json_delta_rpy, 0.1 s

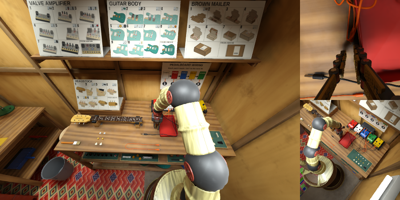R 552 67 38, 0 -1 -100, -22 -97 1, 17. Base. Camera 59 184 900, 70 -8 -71, -11 -99 0

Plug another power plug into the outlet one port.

{"arm": {"position": {"x": 1.2, "y": -0.9, "z": -4.9}, "rotation": {"roll": 0.0, "pitch": 0.0, "yaw": -1.0}}}
